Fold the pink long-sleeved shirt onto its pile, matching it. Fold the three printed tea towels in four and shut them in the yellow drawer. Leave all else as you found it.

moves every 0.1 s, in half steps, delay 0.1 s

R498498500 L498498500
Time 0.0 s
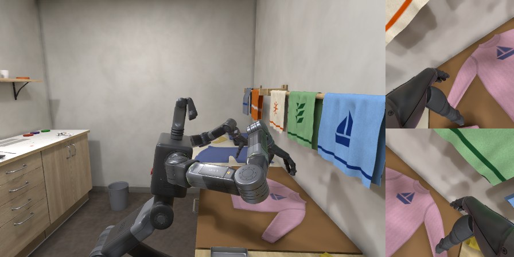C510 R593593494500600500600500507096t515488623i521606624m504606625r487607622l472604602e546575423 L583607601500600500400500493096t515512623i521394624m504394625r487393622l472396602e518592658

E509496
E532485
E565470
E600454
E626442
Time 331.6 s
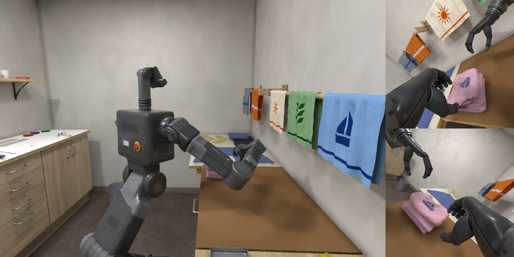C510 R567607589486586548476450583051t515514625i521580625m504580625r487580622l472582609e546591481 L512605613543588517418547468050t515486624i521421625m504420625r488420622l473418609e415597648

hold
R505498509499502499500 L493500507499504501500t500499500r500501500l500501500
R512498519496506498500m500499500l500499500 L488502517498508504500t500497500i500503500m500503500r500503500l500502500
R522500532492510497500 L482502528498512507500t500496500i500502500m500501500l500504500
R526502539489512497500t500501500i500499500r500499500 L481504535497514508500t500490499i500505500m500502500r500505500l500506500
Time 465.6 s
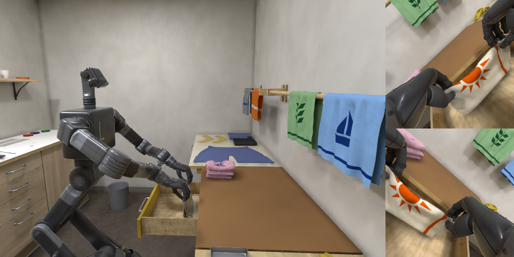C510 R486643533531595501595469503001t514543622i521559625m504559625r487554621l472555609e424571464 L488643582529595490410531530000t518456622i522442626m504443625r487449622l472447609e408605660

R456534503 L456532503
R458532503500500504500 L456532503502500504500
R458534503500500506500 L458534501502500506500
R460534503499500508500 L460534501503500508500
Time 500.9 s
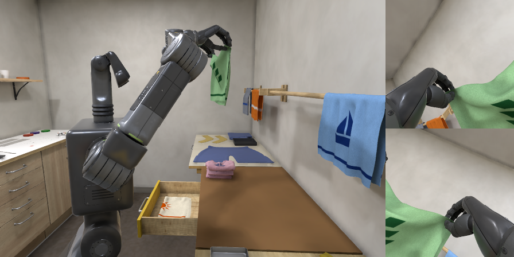C510 R534459498580553528550415517000t517542622i522557625m504557625r488553622l472554609e495481405 L525459562584553513447585492000t516457622i521442625m504443625r487449621l473446609e452528561

hold
hold
hold
hold
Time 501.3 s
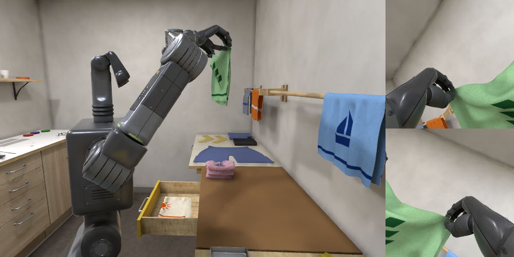C510 R534459498580553528550415517000t517542622i522557625m504557625r488553622l472554609e495481405 L525459562584553513447585492000t516457622i521442625m504443625r487449621l473446609e452528561

hold
R499500496 L499498496
R504508493499500502500 L506508494499500502500
R514520488499500504500 L516520490499500504500
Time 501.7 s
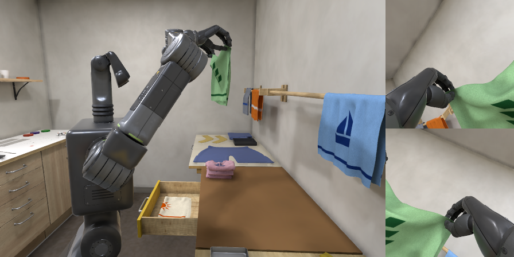C510 R534459498580553528550415517000t517542622i522557625m504557625r488553622l472554609e495481405 L525459561584553513447585492000t516457622i521442625m504443625r487449621l473446609e452528561

R524534485498502506500 L527534488500502506500
R531544481498502508500 L536544486500502506500
R536554478497502510500 L545554483499502508500
R542562476497502510500 L550562481499502510500
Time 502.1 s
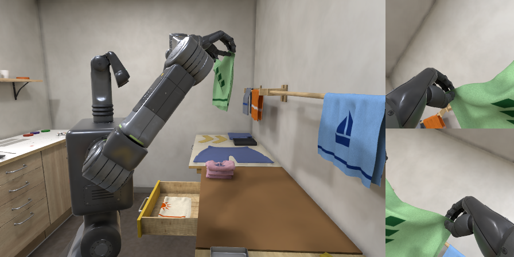C510 R539466496578556527553417518000t517542622i522557625m504557625r488553622l472554609e498483403 L530466560582556512444583492000t516457622i521442625m504443625r487449621l473446609e453531561

R544570474496502511500e533522475 L555570478498502512500
R549576472496504513500e533524475 L557574479500502515500
R550578470496504513500e533528475 L560578477500504515500
R550582470496504513500e537534476 L560580477498504514500
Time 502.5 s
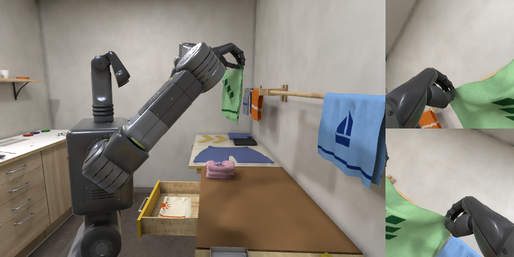C510 R548480492574563524560422519000t517542622i522557625m504557625r488553622l472554609e505487398 L541480556577563510437578492000t516457622i521442625m504443625r487449621l473446609e456537560

R549580472496502513500e535534476 L560582475498504512500
R549578472496502513500e533534477 L558578477498502512500
R547580471496504513500e533536477 L558580477500502513500
R547582471496504513500e532538479 L558582477498502514500
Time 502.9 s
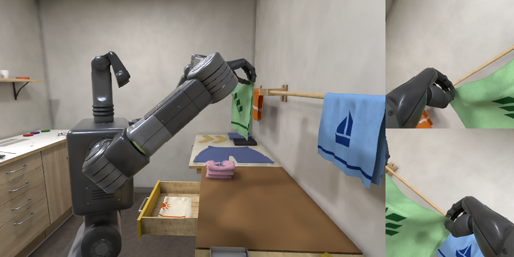C510 R558496487569570521566428520000t517542622i522557625m504557625r488553622l472554609e512494393 L553496553571570508431572493000t516457622i521442625m504443625r487449621l473446609e459544559

R547580471496504513500e530538480 L557580474498504512500
R547582473496502511500e528538479 L556580476498502512500
R547582473498502512500e525538481 L556580476500502513500
R547582473498504512500 L557582474500502513500
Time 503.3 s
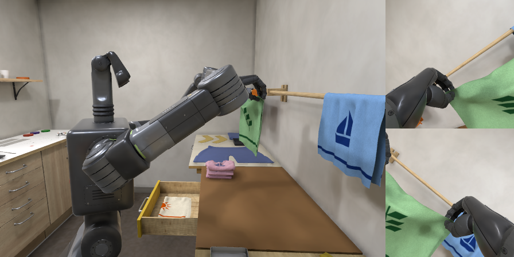C510 R567512482563575518573434521000t517542622i522557625m504557625r488553622l472554609e518501389 L564512549565575506425566493000t516457622i521443625m504443625r487449621l473446609e463550556

R545582470498504512500 L557584474500504513500
R545582472496504511500 L556580476501502511500
R545582472496502511500 L556580476501502511500
R544582474496502511500e518540483 L555582474499502510500
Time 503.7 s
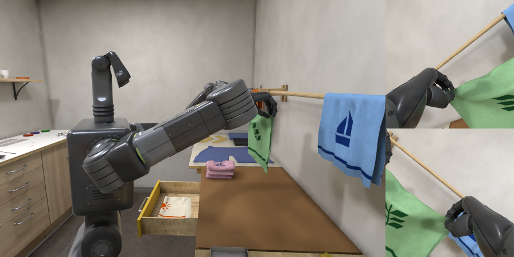C510 R576529477557581515578441520000t516542622i522557625m504557625r488553622l472554609e522509385 L575529544559581504420559494000t516457622i521443625m504443625r487449621l473446609e468555551

R545584472498504512500e517540487 L555584474498502512500
R542582474498504512500e516540490 L553582473500504513500
R542584474498504512500e516544490 L552580475500504513500
R542584474498502512500e514542490 L552582475501502511500
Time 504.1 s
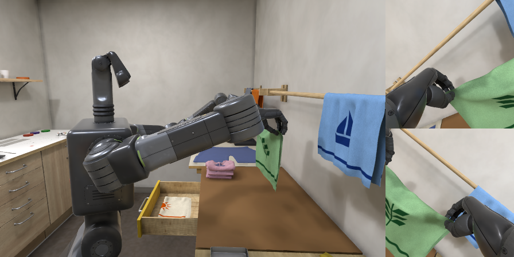C510 R584545472551585512583448519000t516542622i522557625m504557625r488553622l472554609e526517383 L585545540552585503415552496000t516457622i521443625m504443625r487449621l473446609e473559546

R540580475497502510500e511538491 L550578476499502510500
R537572476497502510500 L545574477499502510500
R530562480498504508500 L538562481499502508500
R524556483499502508500 L533554483500502506500
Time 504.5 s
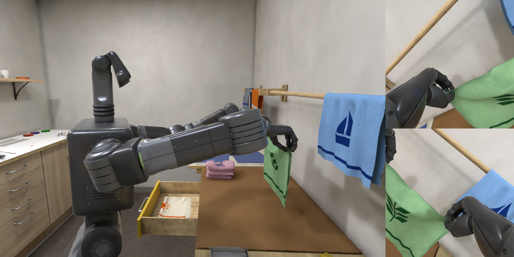C510 R592561468545589510587454519000t516542622i522557625m504557625r488553622l472554609e528524381 L595561536546589501411546497000t516457622i521443625m504443625r487449621l473446609e479560538

R519544487500502506500 L525542487501500504500
R516534490 L518532489501500504500
R508516494 L509516492
L501504496
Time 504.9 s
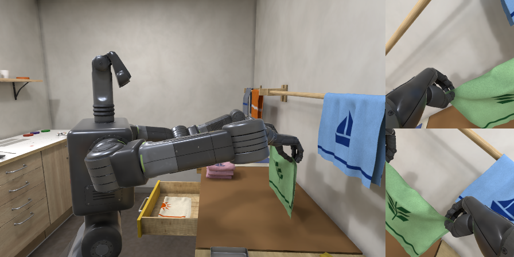C510 R596569466542590509589457518000t516542622i522557625m504557625r488553622l472554609e529530381 L600569533542591501409542498000t516457622i521443625m504443625r487449621l473446609e483560533

R498496499500500500500
hold
hold
hold
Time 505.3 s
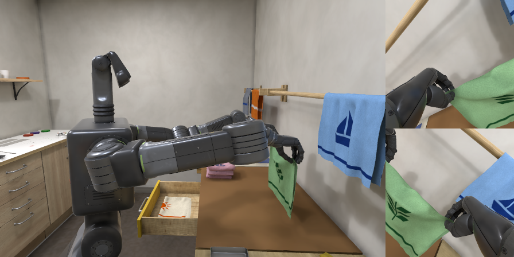C510 R596570466542591509589458518000t516542622i522557625m504557625r488553622l472554609e529530381 L600570533542591501409542498000t516457622i521443625m504443625r487449621l473446609e483560532

hold
L498498499
R497498501
hold
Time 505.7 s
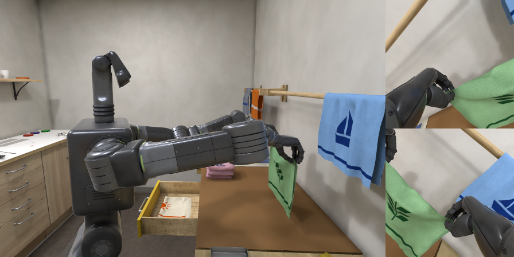C510 R596570466542591509589458518000t516542622i522557625m504557625r488553622l472554609e529530381 L600570533542591501409542497000t516457622i521443625m504443625r487449621l473446609e483560532

hold
hold
hold
hold
hold
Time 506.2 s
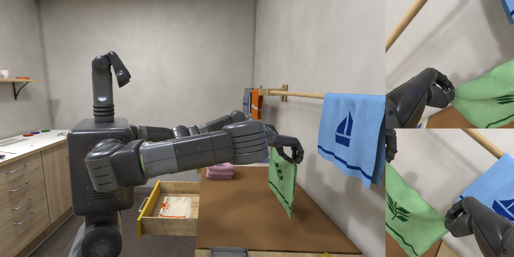C510 R596570466542591509589458518000t516542622i522557625m504557625r488553622l472554609e529530381 L600570533542591501409542497000t516457622i521443625m504443625r487449621l473446609e483560532

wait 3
R494506498 L494508500
R490518499e501506503 L492520499
R486532498e502510501 L487532502
R483538501 L483536501
R477542501 L474540502
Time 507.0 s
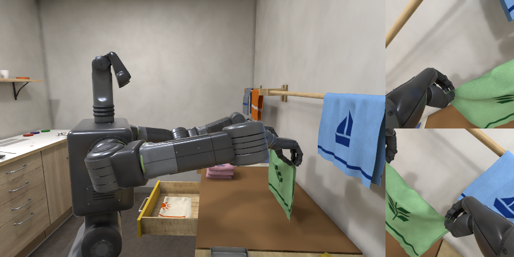C510 R595573466542591509589457518000t516542622i522557625m504557625r488553622l472554609e530531381 L599573533542591501409542497000t516457622i521443625m504443625r487449621l473446609e482563533

R466544502 L466544500
R454544500501498498500 L453546502
R443544501 L442544502501500498500e448550538
R436546503499498497500 L436544504e438550541
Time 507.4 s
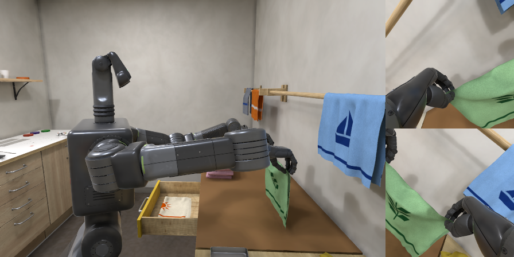C510 R590581466542590509589457518000t516542622i522557625m504557625r488553622l472554609e530535380 L594582534543590501410543497000t516457622i521443625m504443625r487449621l473446609e476572537

R434544502499498497500 L434544504499502497500
R436546504e502518507 L436546503499502497500
R439546501501498498500 L438546503
R438548503 L439546501501500498500
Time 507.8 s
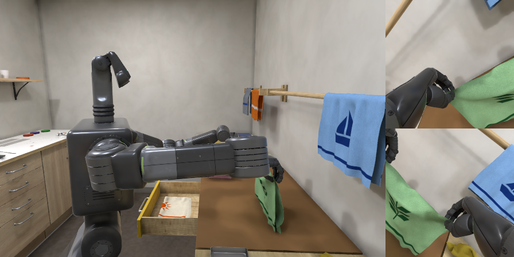C510 R578590467543590510587456520000t516542622i522557625m504557625r488553622l472554609e531539380 L582591535544590501410544498000t516457622i521443625m504443625r487449621l473446609e464581545

R439548501501498498500 L439548501
R438546503 L439548501
R439548501500498500500e501526517 L439546501
R438550503 L438548503
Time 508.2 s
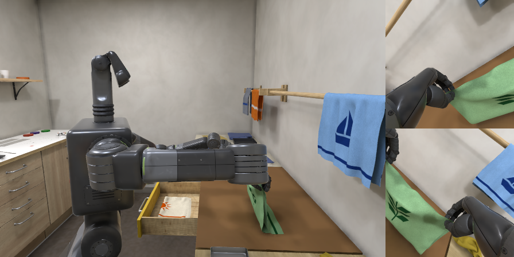C510 R566600468544589510587454520000t516542622i522557625m504557625r488553622l472554609e531545382 L570600535545589501411545498000t516457622i521443625m504443625r487449621l473446609e452588549

R441548502500498500500 L439548501
R438548503 L441550502
R439548501500498500500e496538524 L441550502
R441550502e496536524 L441548502
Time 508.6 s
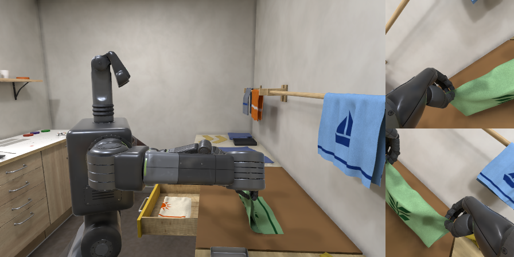C510 R555609469544589511586454521000t516542622i522557625m504557625r488553622l472554609e531551386 L559609536545589501411545498000t516457622i521443625m504443625r487449621l473446609e440593552

R441550502e495536528 L441548502
R441550502499498502500e493538527 L441548502
R441548502e493536527 L442550502499500502500
R443548501499498504500 L442550502499500504500
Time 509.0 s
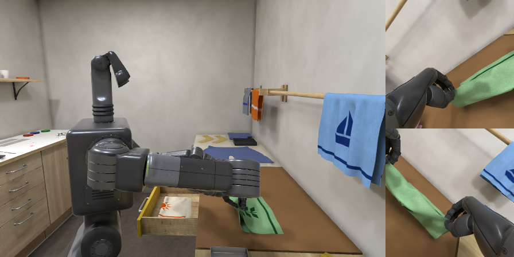C510 R543619469544589511586455522000t516542622i522557625m504557625r488553622l472554609e530558391 L548619537545589501411545498000t516457622i521443625m504443625r487449621l473446609e428596553

R443550501 L443550501500500506500
R443550501498498506500 L442548502
R442550502500498506500 L443548501501500504500
R447544502498498506500 L445544501500500506500
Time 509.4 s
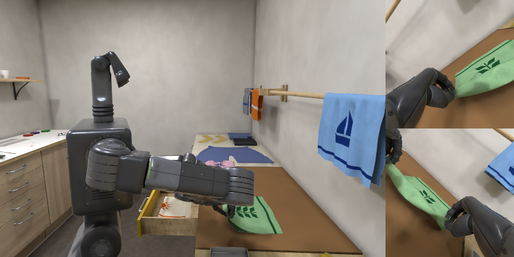C510 R533629470542590511587457524000t516542622i522557625m504557625r488553622l472554609e528566396 L537629538543590501410543498000t516457622i521443625m504443625r487449621l473446609e418598554

R449538502499498504500 L449538500500500506500
R456532500499498504500e481546507 L456532500500500506500
R462528500500498506500e482544503 L462528500
R471522499 L470522501501500504500
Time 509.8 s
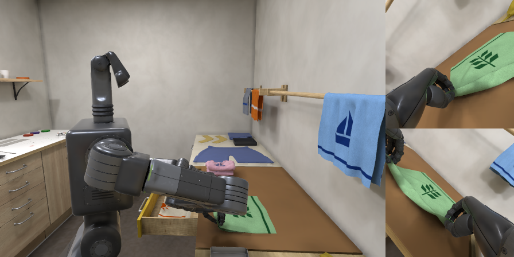C510 R523637471538592511588460525000t516542622i522557625m504557625r488553622l472554609e525574399 L527637538540592501408540497000t516457622i521443625m504443625r487449621l473446609e409597554

R477518499499498504500 L475518498
R485510500
L494502498499500502500
hold
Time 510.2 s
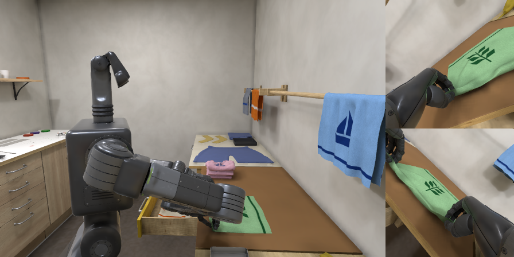C510 R518641471536593510589463526000t516542622i522557625m504557625r488553622l472554609e523579399 L522641538538593501407538498000t516457622i521443625m504443625r487449621l473446609e405597554

R499498497
hold
L499498497
hold
R501500498
hold
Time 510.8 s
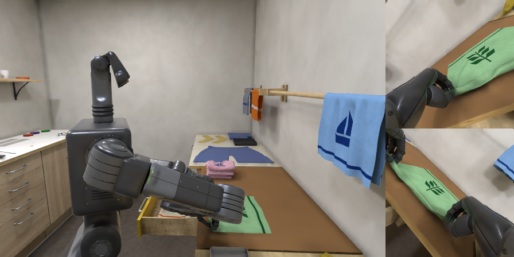C510 R518641471536593510589463526000t516542622i522557625m504557625r488553622l472554609e523579399 L522641538537593501407537497000t516457622i521443625m504443625r487449621l473446609e405597554

hold
R501498498
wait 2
Rt500508497i499493498 Lt501492497
R499498497i499494498 Lt500497499i499504499m500502499r500497500l500498500
Rt500506498m500498499l500501500 L499498497t499506501i500499500m500498500r500492501l500494500
Rt499501500i500498499m500501500r500503500l500504500 Lt499508502i500498501m500497501r500491501
R499498497t499495501i500501500m500502500r500506500l500506500 L496498499t499509502l500495500
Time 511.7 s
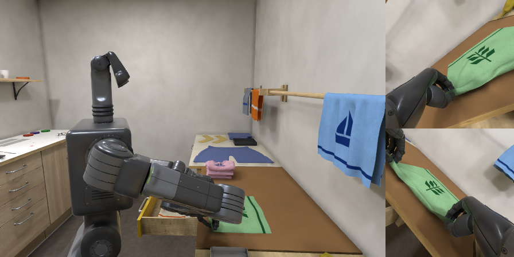C510 R518641471536593510589463526000t516542623i521557625m504557625r488553622l472554609e523579399 L522641538537593501407537497001t516458623i521443625m504443625r487446621l473443609e405597554

Rt499493502i500503501m500503501r500507500l500506500 Lt500505501i500498500
R498498499t499489502i500506501m500505501r500507500l500507500 Lt500504500i500497499m500497499r500497500l500496500
R498498499t499493501 Lm500497500
Ri500502500m500502500 Li500498500
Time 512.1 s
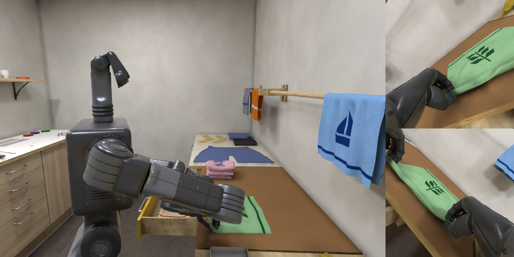C510 R518641471536593510589463526010t515535624i521560626m504560625r488560622l472561609e523579399 L521641538537593501407537497011t515467624i521440625m504440625r487439622l473438609e405596554

R499498497l501501500
Rt500498500i500502500m500502500r500503500l501503500 L499496497t500503500i500497500m500497500r500497500l499497500
R499498497
Rl500502500 Li500498500
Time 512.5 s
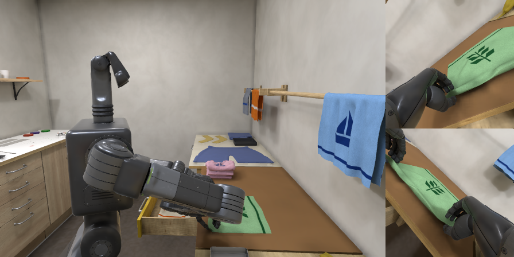C510 R517641471536593510589463526018t515530625i521563626m504563625r488564622l473566609e522579399 L521641538537593501407537497018t515469624i521437625m504436626r487436622l473434609e405596554

R498498499 Ll500499500
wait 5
L501498498
hold
hold
R496486499499500502500t500499500i500501500m500501500r500501500l500501500 L497486497501500503500t500501500i500499500m500499500r500499500l500499500
R492472498498500506500t500498500i500502500m500502500 L492472498500500506500t500503500i500498500m500498500r500498500l500498500
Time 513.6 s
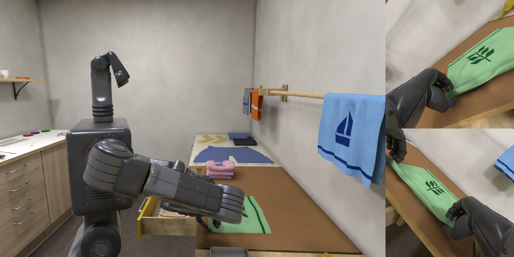C510 R517641471536593510589463526020t515529625i521564626m504564626r488565622l473567609e522579399 L521641538537593501407537497020t515471624i521435625m504435625r487435622l472433609e405596554

R490458499498500512500t500497500i500503500m500503500r500502500l500502500e509476497 L490456499500500513500
R490454497498500514500t501498500i500501500m500501500e512470495 L490452499500500515500t500503500i500497500m500498500r500497500l500497500
R497454497496496513500t501498500i500502500m500502500r500503500l500503500 L495452496500498513500
R506458494497494510500 L501458490499496510500t501502500i500498500m500498500l500498500
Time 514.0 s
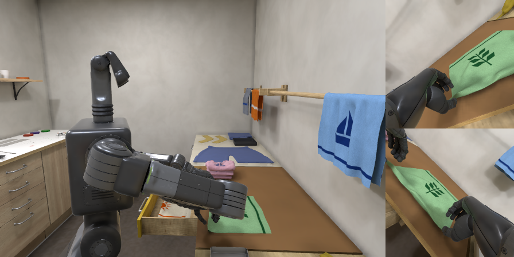C510 R515633471529595509591470527025t515527625i521567626m504567626r488567622l473569609e524576399 L519633538530595501405530497026t514474624i521433625m504433625r487432622l473430609e406591558

R523460488498490506500t500498500i500502500m500502500l500502500 L512460476500492506500
R536460480499488504500 L521460462501490504500i500498500m500498500r500499500l500498500
R553462473499488504500t500498500i500502500m500502500r500502500l500502500 L530462447501488504500t500501500i500499500
R565464466499488504500e518446426 L536464434499490504500t500502500i500498500m500498500r500498500e568536472
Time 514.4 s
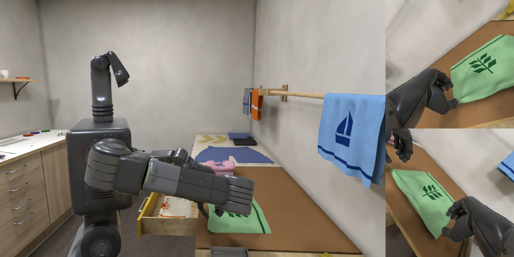C510 R520626469525597509590474534028t515525625i521569626m504569626r487569622l473571609e527569393 L522626534526597502404526492030t515475624i521431625m504431626r487431622l473428609e411592558

R577470464499488504500t500498500i500502500m500502500l500502500e512444418 L542468423499490504500l500499500e581540463
R584470460499486504500r500501500e505444411 L543470417499490504500t500502500r500498500l500499500e588540455
R587476457499486504500t500498500i500501500m500501500r500501500l500501500e499452411 L547474414501488504500i500499500l500499500e594540444
R588478455499488502500i500501500m500501500r500502500l500501500e493456416 L547478412501488503500t500502500i500498500m500498500r500498500l500498500
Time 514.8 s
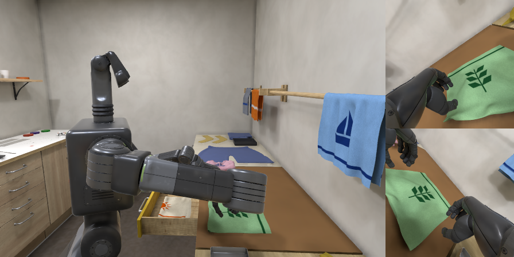C510 R534621462521597510588477542032t515523625i521571626m504571626r487571622l472573609e530559378 L530621520523597503404523485033t515477624i521429625m504429626r487428622l473427609e425600551

R586482454499488502500t500498500i500502500m500502500l500502500 L545482412501490503500
R583486457499488502500 L543486413499490502500l500498500
R578490460499486502500t500498500r500501500 L540490421499490504500
R572494465499486504500i500501500m500501500r500501500l500501500 L537496426499488504500t500501500i500499500m500499500r500499500
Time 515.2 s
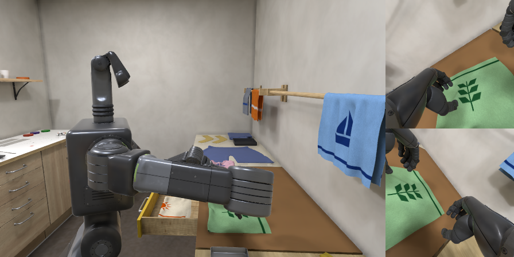C510 R551618454519598511584479549036t515521625i521572626m504572626r487573622l472575609e528552363 L538618504521598504405521478036t515479624i521427625m504427626r487427622l473425609e442605539

R570498464499486504500 L533498429499488504500
R568498465499486504500t500499500i500501500m500501500r500501500l500502500e490476472 L533500431499488502500t500502500i500499500l500499500
R569500463497486501500l500501500e492474479 L533500431499488502500t500501500
R568500465497486501500t500499500i500501500m500501500r500502500l500501500e495474488 L533502431499488504500t500501500i500499500m500499499r500499500l500499500
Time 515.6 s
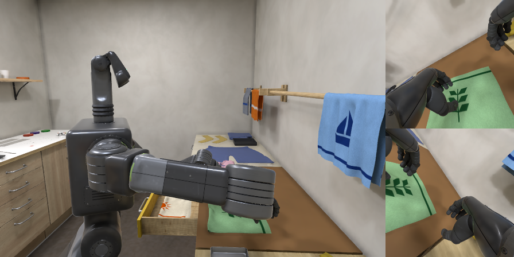C510 R564618447515598511580481557038t515520625i521573626m504573626r487574622l472576609e526548355 L545618490518598505406519470038t515480624i521426625m504426626r487426622l473424609e455607526

R568504465497486501500t500499500l500501500e499478497 L533504431499490504500t500501500
R567504467499486504500t500498500i500501500m500501500 L533504431499490504500i500499500m500498500r500498500l500499500
R565506468497486503500t500499500 L530506432499490502500
R562508470497488501500t500499500i500501500m500501500l500501500e505480516 L527508435499488502500t500501500i500499500l500499500
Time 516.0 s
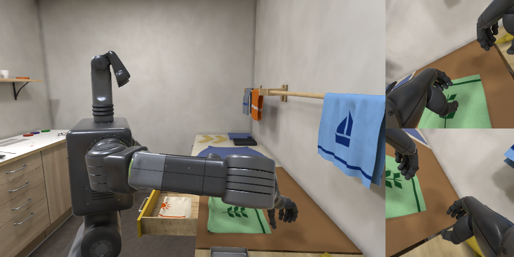C510 R578619441512599511574484565040t515519624i521574626m504574626r487576622l472577609e525543354 L552619477515599506408516464041t515481624i521425625m504425625r487425622l473423609e464606513

R555508474497490501500e505492516 L524510445499490502500e533486450
R545508477499492502500e504502514 L520510452499492502500e533480464
R537506483500492500500e505506510 L516506463e528476479
R528506486498494499500e504510508 L511506472499496502500e522480484
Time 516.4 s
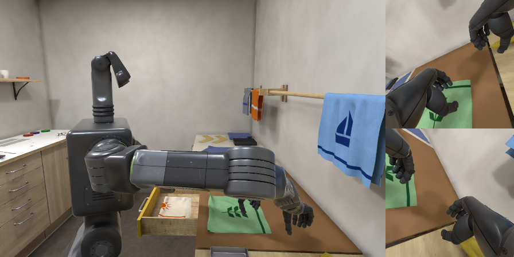C510 R588621435510599510570486570042t515519624i521575626m504575626r487576622l472578609e526540357 L557621466513599507410514458042t515481624i521425625m504425625r487424622l473422609e471604503

R515502492498496499500 L506502483e514488490
L500500494498498499500e506496496
hold
hold
